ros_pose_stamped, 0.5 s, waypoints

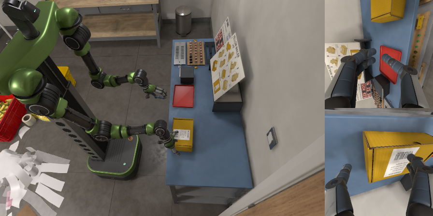R 673 -142 886, 32 33 -89, -22 94 27, 126, tips 0 -73 145, 12 71 147, -12 72 146. L 553 164 977, 81 -10 -57, -57 7 -82, 13, tips 0 15 145, 12 -14 147, -12 -14 147. Base. Camera 759 -684 2155, -14 53 -83, 99 13 -9
right_pose: {position: {x: 0.6726, y: -0.1417, z: 0.8862}, orientation: {x: -0.082, y: 0.968, z: 0.157, w: 0.179}}
right_gripper: {position: 0.1261}
right_thumb: {thumb_x: 0.0000, thumb_y: -0.0731, thumb_z: 0.1452}
right_index: {index_x: 0.0115, index_y: 0.0707, index_z: 0.1472}
right_middle: {middle_x: -0.0115, middle_y: 0.0724, middle_z: 0.1464}
left_pose: {position: {x: 0.5527, y: 0.1645, z: 0.9770}, orientation: {x: -0.589, y: 0.663, z: -0.346, w: 0.307}}
left_gripper: {position: 0.0126}
left_thumb: {thumb_x: 0.0000, thumb_y: 0.0154, thumb_z: 0.1453}
left_index: {index_x: 0.0115, index_y: -0.0143, index_z: 0.1467}
left_middle: {middle_x: -0.0115, middle_y: -0.0143, middle_z: 0.1468}
base: {forward: 0.0000, left: 0.0000, turn_left: 0.000}

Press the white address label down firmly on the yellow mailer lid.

right_pose: {position: {x: 0.6726, y: -0.1428, z: 0.8941}, orientation: {x: -0.084, y: 0.968, z: 0.154, w: 0.179}}
right_gripper: {position: 0.1257}
right_thumb: {thumb_x: 0.0000, thumb_y: -0.0730, thumb_z: 0.1452}
right_index: {index_x: 0.0115, index_y: 0.0717, index_z: 0.1462}
right_middle: {middle_x: -0.0115, middle_y: 0.0716, middle_z: 0.1465}
left_pose: {position: {x: 0.5519, y: 0.1641, z: 0.9776}, orientation: {x: -0.589, y: 0.663, z: -0.346, w: 0.307}}
left_gripper: {position: 0.0180}
left_thumb: {thumb_x: 0.0000, thumb_y: 0.0194, thumb_z: 0.1453}
left_index: {index_x: 0.0115, index_y: -0.0183, index_z: 0.1468}
left_middle: {middle_x: -0.0115, middle_y: -0.0183, middle_z: 0.1468}
base: {forward: -0.0005, left: 0.0003, turn_left: 0.000}
